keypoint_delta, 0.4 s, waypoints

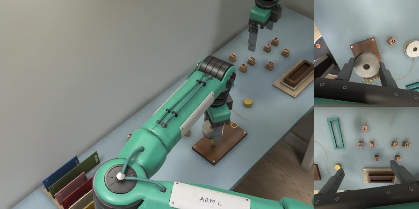R 265 830 978, 0 100 0, 59 0 81, 110. L 90 886 673, 0 100 0, -26 0 97, 56. Camera 1785, -5 76 65, 100 7 0

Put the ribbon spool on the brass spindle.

R500500499500500501500500501 L504501500502499497501500506
